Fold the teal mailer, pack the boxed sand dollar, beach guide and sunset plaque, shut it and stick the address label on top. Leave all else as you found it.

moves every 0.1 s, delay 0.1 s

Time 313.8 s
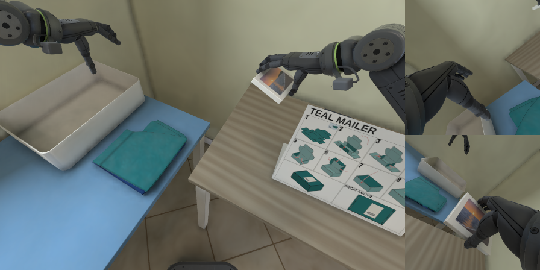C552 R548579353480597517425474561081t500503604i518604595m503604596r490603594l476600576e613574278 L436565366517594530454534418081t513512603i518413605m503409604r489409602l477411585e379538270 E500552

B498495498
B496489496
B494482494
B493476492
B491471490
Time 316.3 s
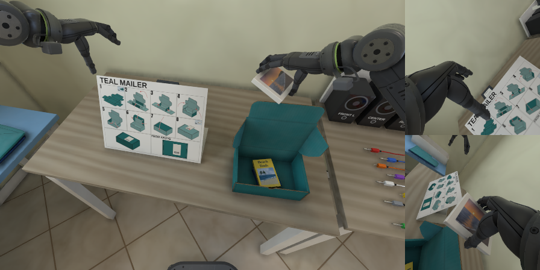C552 R548578353480597517425474561081t500503604i518604596m503604596r490603594l476600576e609574280 L436565366517594530454534418081t513512603i518413605m503409604r489409602l477411585e375538270 E500552

B482446481
B483450483
B484454484
B486458485
B488464487
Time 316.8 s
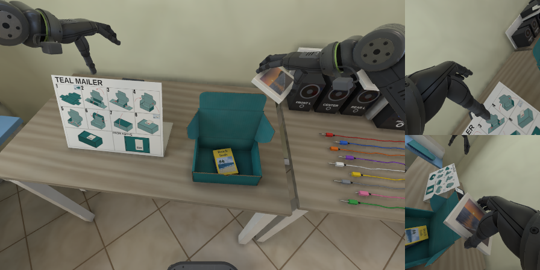C552 R548579353480597517425474561081t500503604i518604596m503604596r490603594l476600576e610574279 L436565366517594530454534418081t513512603i518413605m503409604r489409602l477411585e376538270 E500552

B490469489
B492475491
B494480494
B495486496
B497492497
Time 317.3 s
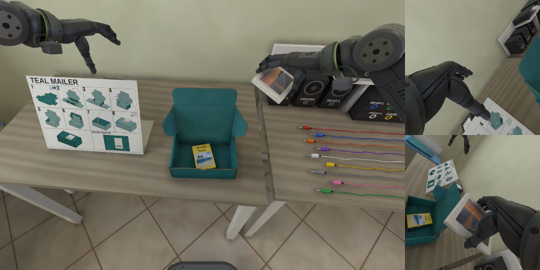C552 R547579353480597517425474561081t500503604i518604596m503604596r490603594l476600576e612574278 L435565366517594530454534418081t513512603i518413605m503409604r489409602l477411585e378538270 E500552

hold
hold
hold
hold
hold
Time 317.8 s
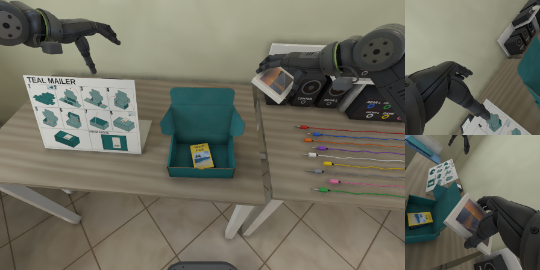C552 R548579353480597517425474561081t500503604i518604596m503604596r490603594l476600576e614574278 L436565366517594530454534418081t513512603i518413605m503409604r489409602l477411585e380538270 E500552

hold
R501500498 L501500498
R500506499e499507502 L500506499e501506502
R499514499e499516502 L500515499e501515502
R500523499e499524501 L500523499e501524502
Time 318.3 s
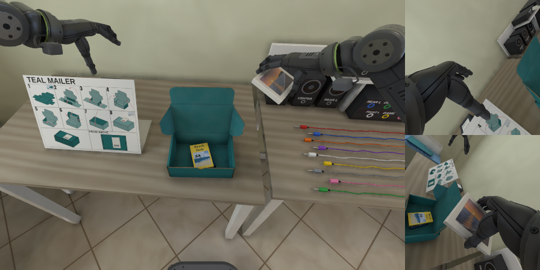C552 R548579353480597517425474561081t500503604i518604596m503604596r490603594l476600576e613574278 L436565366517594530454534418081t513512603i518413605m503409604r489409602l477411585e379537270 E500552

R500529499e499528500 L500529499e500527501
R500530499e499528499 L500530499e500527501
R500526498e499525500 L500527498e500525501
R500521498e499522501 L500522498e501523501
R500521499e499522501 L500521498e501522502
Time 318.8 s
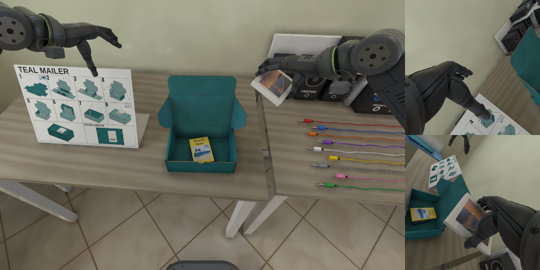C552 R548581353480597517425474561081t500503604i518604596m503604596r490603594l476600576e613574277 L436567366517594530454534418081t513512603i518413605m503409604r489409602l477411585e379538270 E500552

R500520499e499521502 L500519499e501521502
R501516499e499520503 L501515499e502520502
Re499514504 L501508499e501513502
hold
hold
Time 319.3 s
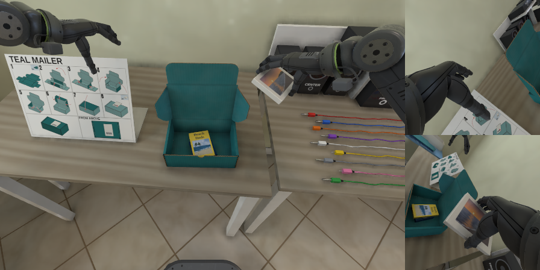C552 R548578353480597517425474561081t500503604i518604596m503604596r490603594l476600576e613574277 L436565366517594530454534418081t513512603i518413605m503409604r489409602l477411585e379538270 E500552

hold
hold
hold
R489503487502502499500
R478506474504504498500
R466509461507505497500
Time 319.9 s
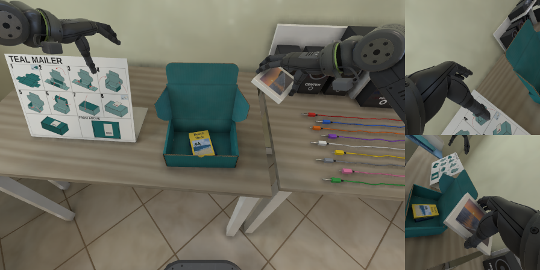C552 R547579352481597517425474561081t500503604i518604596m503604596r490603594l476600576e614575277 L436565366517594530454534418081t513512603i518413605m503409604r489409602l477411585e379538270 E500552

R459512455507505497500
R455521460504500497500
R454529472500494496500
R459534489496488496500
R465535502492484496500 L500500500
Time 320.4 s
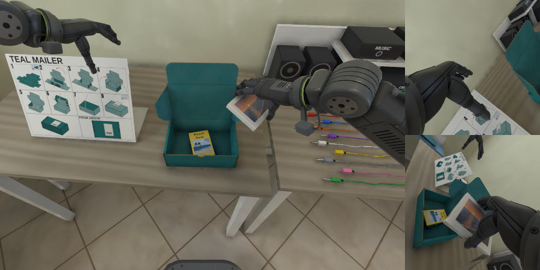C552 R530587336486596525426473562081t500503604i518604596m503604596r490603594l476600576e613579276 L436565366517594530454534418081t513512603i518413605m503409604r489409602l477411585e379538270 E500552

R472533511490482496500
R476531515490481496500
R478530517490481497500
R479531517490481497500
R478531517490481496500
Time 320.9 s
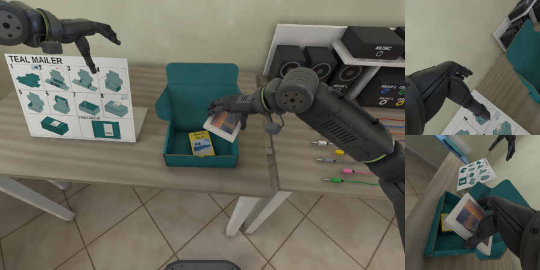C552 R516602339489599507410487542081t500503604i518604596m503604596r490603594l476600576e600586287 L436565366517594530454534418081t513512603i518413605m503409604r489409602l477411585e379538270 E500552

R477531516492482495500e466496528
R475530514496482493500e467490528
R475529512500482492500e468486526
R475527509504483491500e467490522
R477523506506485491500
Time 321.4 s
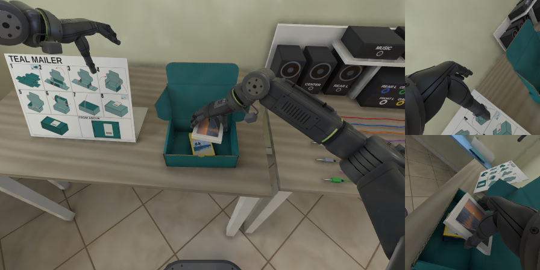C552 R506617346498600494401499515081t500503604i518604596m503604596r490603594l476600576e585584299 L436565366517594530454534418081t513512603i518413605m503409604r489409602l477411585e380538269 E500552

R485514503505491494500
R494506500503496497500
hold
hold
hold
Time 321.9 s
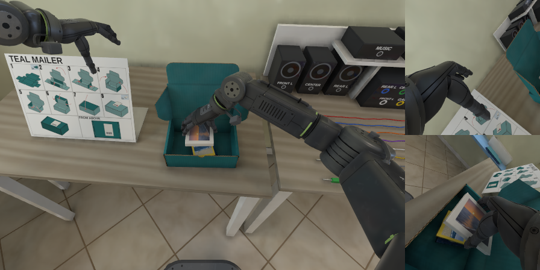C552 R500623348507600500400507501081t500503604i518604596m503604596r490603594l476600576e577583303 L436565366517594530454534418081t513512603i518413605m503409604r489409602l477411585e380538269 E500552

hold
hold
hold
R501499500
hold
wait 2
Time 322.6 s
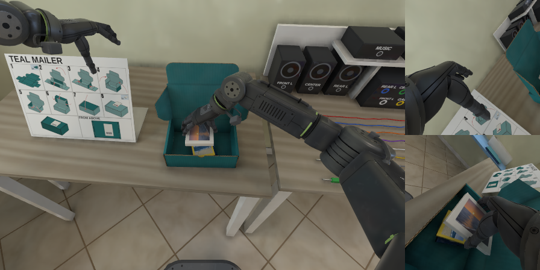C552 R500623348507600500400507501081t500503604i518604596m503604596r490603594l476600576e577583303 L436565366517594530454534418081t513512603i518413605m503409604r489409602l477411585e380538270 E500552

R501511498
R501523497
R501533497
R501536498
R501531498
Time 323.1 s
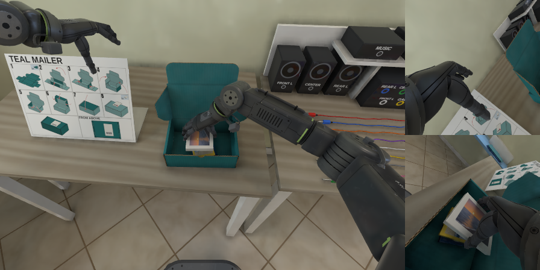C552 R500632348507600500400507501081t500503604i518604596m503604596r490603594l476600576e576586302 L436565366517594530454534418081t513512603i518413605m503409604r489409602l477411585e380538270 E500552

R501523498
R501513499
R501505499
hold
hold
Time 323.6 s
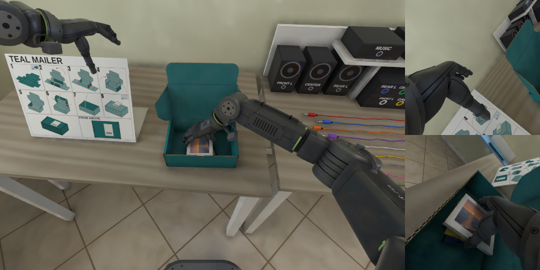C552 R500640348507600500400507501081t500503604i518604596m503604596r490604594l476600576e574590300 L436565366517594530454534418081t513512603i518413605m503409604r489409602l477411585e380538270 E500552

Rt500504501i500498502 L504509498496503495500t500496502i500502501m501503501r500503500l500503502
Rt500501500i500499500 L506519496493506490500t499491502i500508501m501508501r500509500l500507504
Rt500499500i500500499r500501500 L508527496490508487500t499488501i500511500m500512500r500512500l500509505
R501497499500500500500t500498499i500501499m500502499r500502499l500501499 L508528496489508486500t500488501i500510500m500512500r500512500l500509504
R501483497501502502500r500501499l500501500 L510529496489508485500i500507499m500512500r500506500l500509503
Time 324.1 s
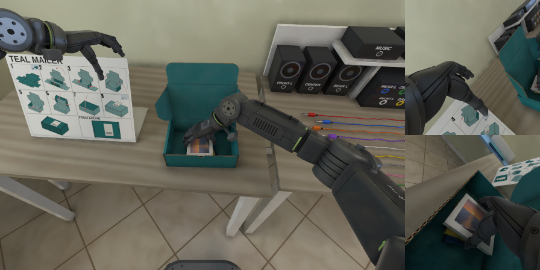C552 R500640348507600500400507502081t500502604i518605595m503605596r490604593l476600576e574590300 L438572365530593519452532418070t512503604i517423606m503419605r489420602l476419589e380541271 E500552

R502466495503505504500m500500499r500499500l500499501 L511530496489508485500m500505500r500506500l500503501
R504452492505509507500t504489498i500499501m500498502r500498501 L515535497490508486500t500496498m500504500l500503501
R507445491507512509500t507483495i500497501m500497502l500499500 L519539500491507487500t500499500i500503500m500503500
R512446490508515511500t508481494e536488488 L523541504493505490500t500501500i501500500m500502500e514522521
R517451489508516512500t507486495 L525539508496503494500t500498500i500501500
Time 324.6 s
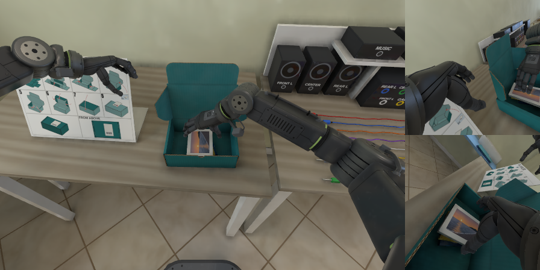C552 R502620346497600508401495516081t506487600i518603595m503603597r490603594l476597579e586586297 L446589364552585499449530420054t513495605i518429605m503428605r489427602l477426592e383553278 E500552

R520458488508516513500t506491496 L525534509t500489499i500504500m500501500
R522462487509516513500t504495497 L522528508t500498499i500499500m500499500
R523464488509517513500t503497498i499499501 L514517505t500501500
R524465489508517513500t501498499 Lm500499500
R527466493505517514500
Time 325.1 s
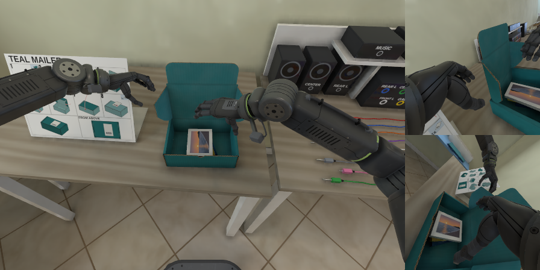C552 R509604342483596523410475536081t512478596i518602596m503603597r490603594l476597579e599584288 L453600367554584497448530420051t513492604i518429605m503428605r489427602l477426592e387558284 E500552

R531468497503517514500
R536471504498517515500
R541475511494515515500
R543482519489512514500 L501500499
R545487524486510513500
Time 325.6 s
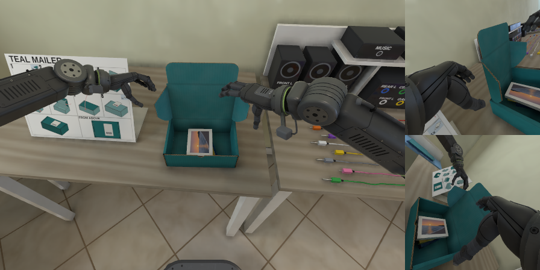C552 R524591344469591528430458558081t512476596i517602596m503603597r490603594l476597578e612580276 L453600368554584497449530420053t513493605i518428605m503428605r489427602l477426592e388558284 E500552

R545491527483508513500
R544493529482506513500 L500499499
R542495530482505512500
R537500530483505512500
R521514529486504510500
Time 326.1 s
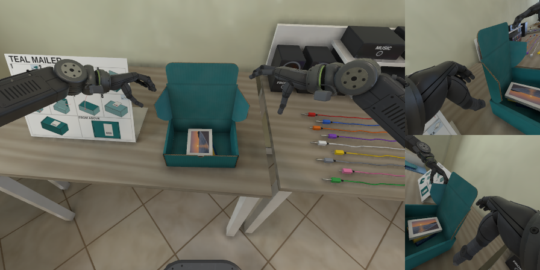C552 R543587356453588507445464575081t512476596i517602596m503603597r490603594l476597578e615576274 L454601368554584497449530420053t513493605i518428605m503428605r489427602l477426592e388558284 E500552

R502528527490503507500
R487534521494502503500
R481532515
R485521508
R492510502
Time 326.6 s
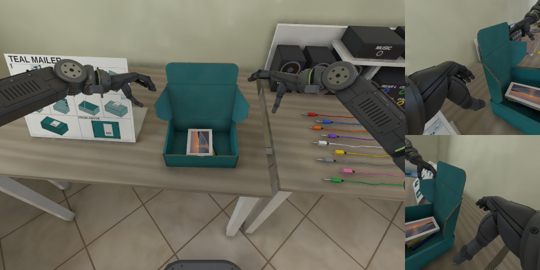C552 R542599366446584498450470581081t512476596i517602596m503603597r490603594l476597578e608582281 L454601367554584497449530420053t513493605i518428605m503428605r489427602l477426592e388558284 E500552

hold
hold
hold
R496501501t500502502i500497502m500497502r500498502l500497502 L505500501501500507500
R492502503t500508505i500492505m500491505r500492505l500492506 L509501502502499513500
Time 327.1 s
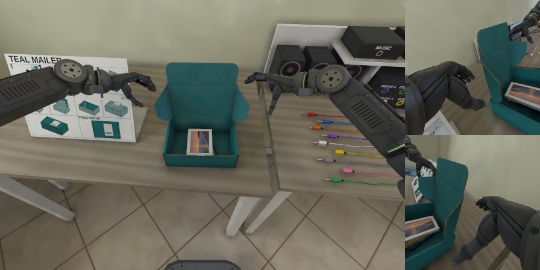C552 R541601367446584498450470581081t512476596i517602596m503603597r490603594l476597579e606583282 L454601368553584497449530420053t513493605i518428605m503428605r489427602l477426592e388558284 E500552

R489503504t500512507i500488507m500488507r500488507l500489508 L514502503503499518500
R487503505i500488507m500488506r500488506l500489507 L516502503503499518500e515471516
R487503505t500507503i500489504m500489503r500489504l500490505 L516502504503499513500e516476516
R487503505t500508502i500489502m500489501r500490502l500490504 L515502504502500505500
R485504503t500512502i500491501m500489501r500489501l500492503 L514503503500500497500
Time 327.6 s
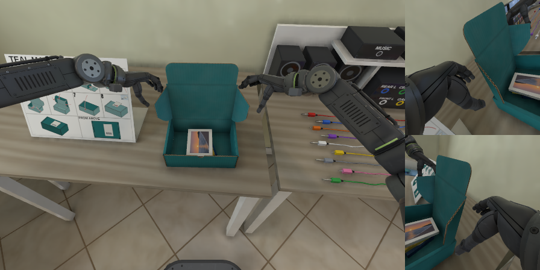C552 R536603369446584498450470581081t512489603i517585605m504586605r490587602l477580590e603584284 L459602370533594501444521420053t513493605i518428605m503428605r489427602l477426592e392548289 E500552

R483503501t500509501i500489500m500487500r500488500l500497501 L514504501498501490500
R481502497i500495500m500495500r500490500l500498501 L516504496497501485500
R479501493t500505500i500495500m500495500r500496500e496500504 L518503493497501483500
R474501491t500505500i500497500r500498500 L522501491498501486500
R473501489t500505500 L525502489499500491500
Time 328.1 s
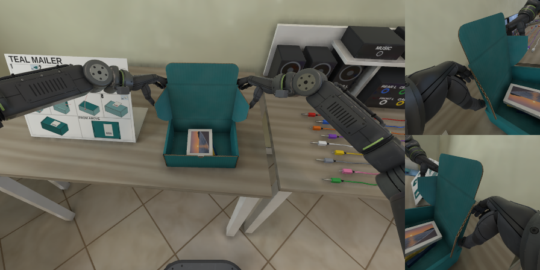C552 R528604369446584498450470581061t512501604i517574605m504574605r490574602l477575592e600585287 L467604369549587498447528420053t513493605i518428605m503428605r489427602l477426592e394555291 E500552

R478503484t501503500i501500500 L521504483
R487507478t501507501i500497500m500498500r500494500l500495500 L513508477500500498500
R494511474t502516500i500493500m500496499 L505511474
R497514473t502512500i500494500 L501514473
R499516475i500494500m500497500r500497500l500498499 L500516475e493500493
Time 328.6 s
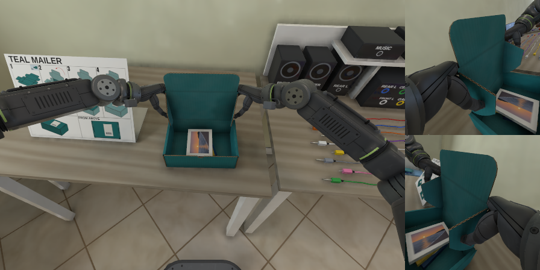C552 R521607361446584499450470581048t511509605i517570605m504570605r490568602l477569592e601587285 L474607361554584497449530420054t512494605i518428605m503428605r489427602l477426592e392558289 E500552

R499519478t501507499i500491499m500495500r500494500l500495500 L500519477e494503493
R500522480l500495500 L499521481
R500525482t500503500i500492500r500495500l500496500 L499523482t502499500
R501526484t500501500i500495500m500499500 L499524485
R501526487t501499500i500496500 L499523487t502498500
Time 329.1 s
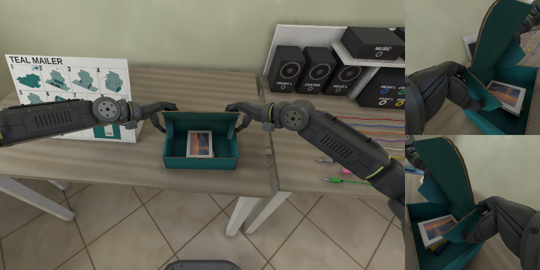C552 R521616352446584499451469581041t511513604i518567605m504566605r490562602l477563592e605590278 L473617352554584497449531420054t512494605i518427605m503428605r489427602l477426592e389560286 E500552

R501519492t501499500i500498500m500499500 L499516492
Rt502499500r499499500
Rm499500500r499499500
Rr499499500 Lt502498500m500501500
Ri500501500r500499500 L500499500
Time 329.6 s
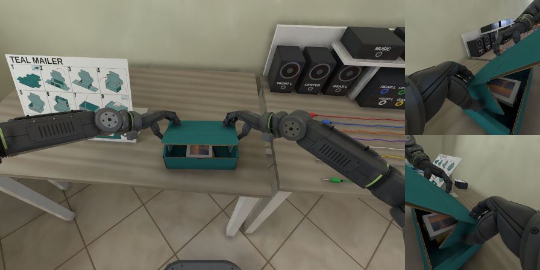C552 R521621350446584499450469581044t510509604i518565605m504567605r490564602l477563592e606592275 L473622350554584497448531420054t512494604i518428605m504427605r489427602l477426592e389564284 E500552

Rt502500500r500499500 L499499500499500501500t502501500i500497500m500498500r500497500l500497499
L495496501496502504500t502508500i500491500m499491500r500492500l500492497
Rr499500500 L490492502493505507500t502515499i500489500m499484500r500487500l500489495
L485488502491506509500t503521496i500484498m500483499r500484499l500487494
L483486502490507510500t500519493i500483494m500483495r500483496l500487492
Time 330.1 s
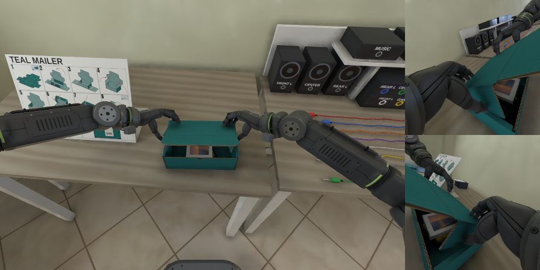C552 R521621350446584499450469581046t510509604i518566605m503567605r490565602l477563592e605592275 L471621350549586490444523420076t514505604i518418605m503416605r489417602l477417588e389562285 E500552

L482484502491507511500t499516492i500482491m501486493r500484492l500487490
L484480502492506512500t497514491i500484489m500486491r500482488l499487489e505475508
L491471499496504514500t499512491i500485489m500486490r501488491l498488488e506465507
L499462496500501517500i500489490r500491493e507454505
L504456494504498518500t500503496i500492493r500496497e508450502
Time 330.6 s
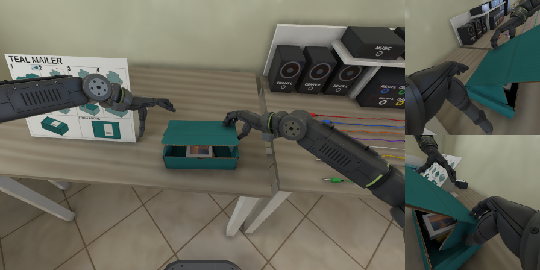C552 R521621350446584499450469581046t510509604i518566605m503568605r489565602l477563592e606592275 L464611350531592477435503424081t513529592i518394595m503393594r489392590l475397572e390551288 E500552

L506455493507496517500t500501498i500496495e509448498
L508455492510495515500i500500498e508454495
L509456491512494513500e506463493
L517457491514493510500e509468495
L527461491515492507500
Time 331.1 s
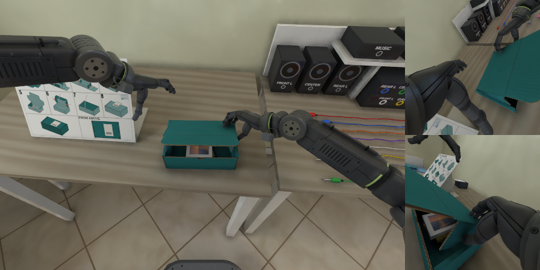C552 R521621350446584499450469581046t510509604i518566605m503568605r489566602l477563592e605592275 L466592348509599491441498419081t513531589i518390590m503389591r489389588l474395570e393530286 E500552

L541473491514494503500
L552486492512496500500
L558497492510499496500
L560503493511500493500
L559506493513500491500e533515529
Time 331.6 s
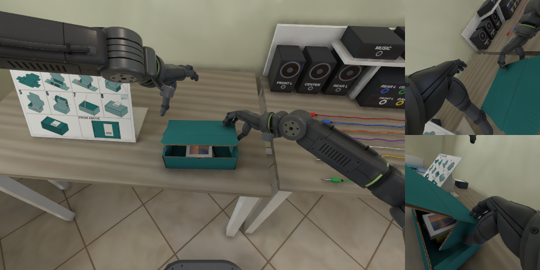C552 R521621350446584499450469581046t510509604i518566605m503568605r489566602l477563592e605592275 L486583346506599511447513416081t513531589i518390590m503389591r489389588l474395570e403520291 E500552

L558507492515500489500e533523529
L553509490517500488500
L544512489518500487500
L528516487518500487500
L514520485517500488500
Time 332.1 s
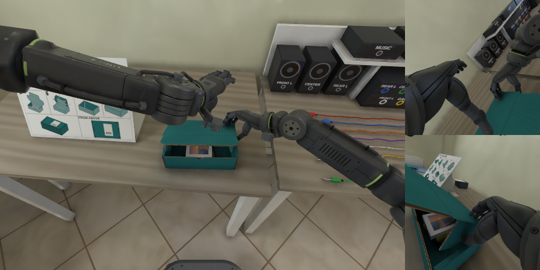C552 R521621350446584499450469581046t510509604i518566605m503568605r489566602l477563592e605592275 L511587343521591535451541423081t513531589i518390590m503389591r489389588l474395570e417530303 E500552

L503525482514500490500e499545507
L499527481510500493500e498539504
L498520486505500496500e500524502
Le500511501
hold
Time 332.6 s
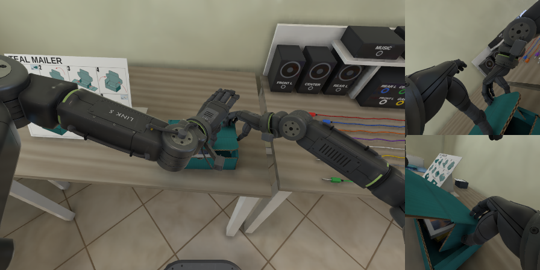C552 R521622349446584499450470581047t510508604i518566605m503567605r489565602l477563592e605592275 L513596337531581550457559431081t512531589i518390590m503389591r489389588l474395570e418548307 E500552

hold
hold
L499500499
L499500499
R504496499t501501500e504503499
R512491498t500501500e509498497
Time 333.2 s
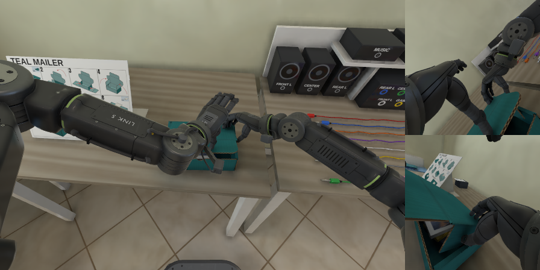C552 R521623350446584498450470581047t510507604i518566605m503567605r489565602l477563592e605592275 L513598337531581549457558431081t512531589i518390590m503389591r489389588l474395570e418550307 E500552

R517487501501498498500t500499500i500501500m500501500r500501500l500501500 L499504497
R517488508503495495500t500498500i500503500m500503500r500503500l500503500 L500510492501501500500
R510492515504490492500t501493500i500509500m500509500r500512500l500513499 L500518488
R502498520505487489500t502488500i500514500m500514500r500516500l500517497 L499522488500501500500t501500500
R496502522506485488500t502485499i500517500m500517500r500519500l500518495 L499524490e503516501
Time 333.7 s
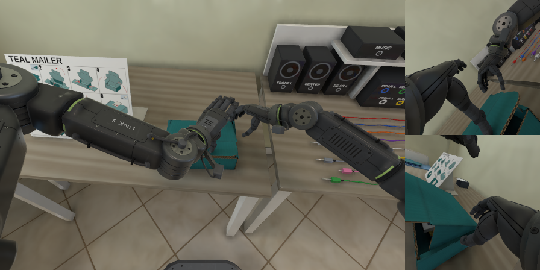C552 R527618353452588497442470576056t511503604i518572605m503572605r489572603l477571592e607588276 L513601334531581550456559432081t512531589i518390590m503389591r489389588l474395570e418552307 E500552

R493504522506485487500t502488498m500515500r501511500l500513495 L499524491
R492505522507485487500t501493499i500508499r501508499l500507497 L500524491
R492505523507485487500l500503498 L499524491
R492510522506486488500 L499519494
R491518521506488489500 L499511496
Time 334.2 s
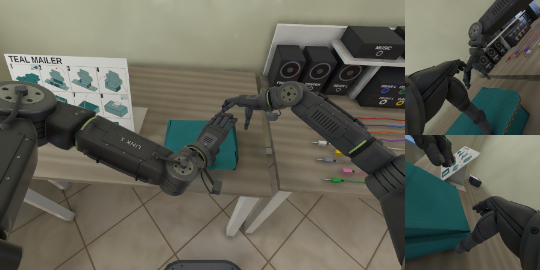C552 R525621364470595497421477557081t513489603i518588605m503590605r490589602l477587586e597587288 L513612331531581549456558432081t512531589i518390590m503389591r489389588l474395570e420560307 E500552

R491527517504491491500 Lt501501499
R492532512
R493532504 L500504498
R493527496 L500512498e502506500
R495517493 L500519497e502514498
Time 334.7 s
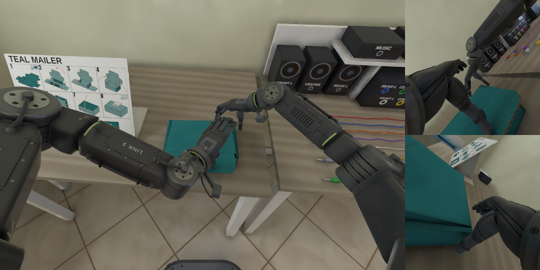C552 R522633370480598498414483547081t513489603i518588605m503590605r490589602l477585587e585589295 L513614330532581549456558432081t513531589i518390590m503389591r489389588l474395570e420563307 E500552

R497508494 L500522497t501501499e499522495
L500523498501500499500e497526493
L499523502502500499500e498524493
R500499499 L498522507503500498500
L498520512505500497500
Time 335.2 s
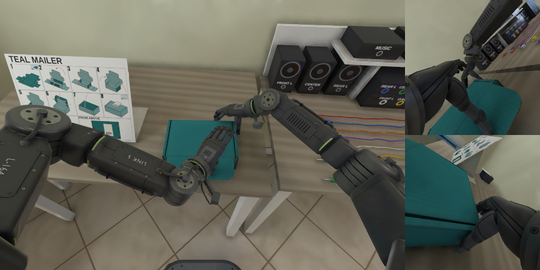C552 R521637368480598499414483548081t513489603i518588605m503590605r490589602l477585587e585591294 L514624330532580550456559433081t514532588i518390590m503389591r489389588l474395570e421572305 E500552

L498515512505500496500
L499509508504500497500
Lt498500501
hold
Lt497500501
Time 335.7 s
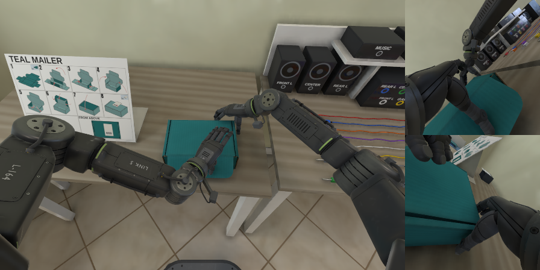C552 R521637368480598499414483548081t513489603i518588605m503590605r490589602l477585587e585591294 L513629334535577553458563435081t515532588i518390590m503389591r489389588l474395570e420577303 E500552

Lt496500500
L500495498500500500500
L500483491498500502500t497499500e499487504
L500471489497500503500e498477507
L501462492496500503500t496499500e498470508
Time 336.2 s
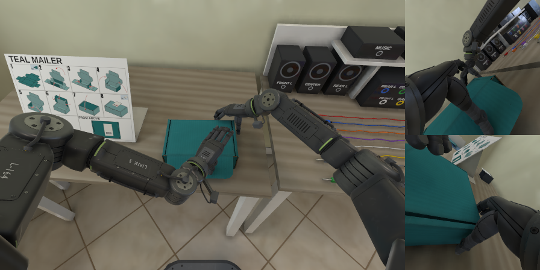C552 R521637368480598499414483548081t513489603i518588605m503590605r490589602l477585587e584591294 L513626332533579551457561433081t513532589i518390590m503389591r489389588l474395571e420576303 E500552

L501459494495500503500e498469507
L501459493494499504500e499467507
L500464489493498505500t502500500e503470506
L500470484492498505500e507469506
L500480484493498505500e508473506
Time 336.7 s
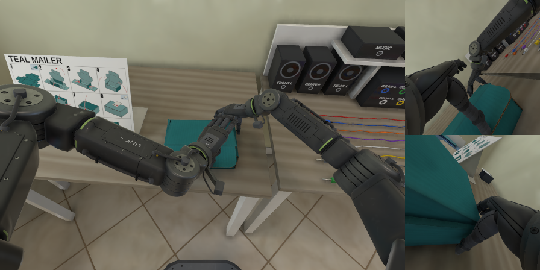C552 R521637368480598499414483548081t513489603i518588605m503590605r490589602l477585587e585591294 L513609328528585544455552427081t511531589i518390590m503389591r489389588l474395571e420562307 E500552

L499490489
Lt501500500
hold
hold
L500499499
hold
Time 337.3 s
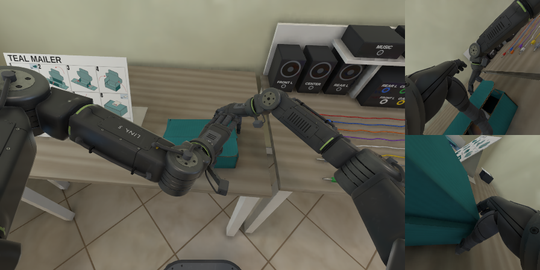C552 R521636368480598499414483548081t513489603i518588605m503590605r490589602l477585587e585591294 L513604325524588540454547424081t513531589i518390590m503389591r489389588l474395571e422554308 E500552

hold
R499499498
Re498497501
hold
R499499499
Ri500502499
hold
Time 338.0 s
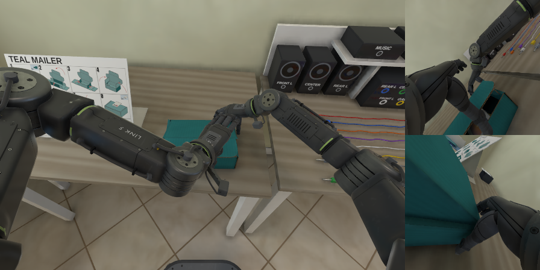C552 R521637368480598499414483548081t513489603i518588605m503590605r490589602l477585587e585591294 L513605325524588540454547424081t513531589i518390590m503389591r489389588l474395571e422555308 E500552

Ri500503499 L499500505500499500500
L500501516499499500500
L500507521499499500500
Ri500501500 L500516519501499499500
Ri500499500 L499523515504499498500e500517499
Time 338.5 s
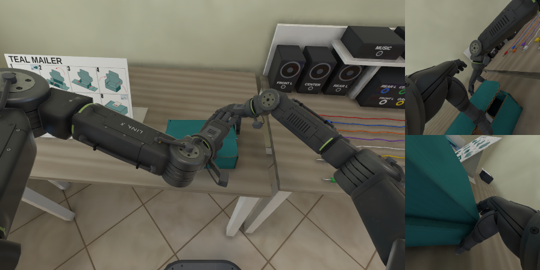C552 R521637368480598499414483548081t513489603i517590604m503590605r490589602l477585587e585591294 L513607330523589539455546423081t513531589i518390590m503389591r489389588l474395571e421555308 E500552

Ri501498501 L499526517507500496500
L498524521509500495500
R499500498 L498519525511500493500
Ri503496502 L497513527512500493500t495499501e497521495
Ri504496502 L498508528513501493500t495499501e498516496
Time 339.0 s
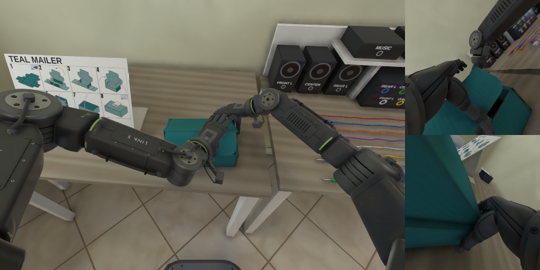C552 R521637369480598499414483548081t513489603i515592603m503590605r490589602l477585587e585591294 L513616339529582549459557429081t516532588i518390590m503389591r489389588l474395571e421564307 E500552

Ri504495502 L498504524510501495500t494499501
Ri504496502 L498501514506500497500t494499501
L499500505503500498500
Ri503497501
L499498495500500500500t497500500
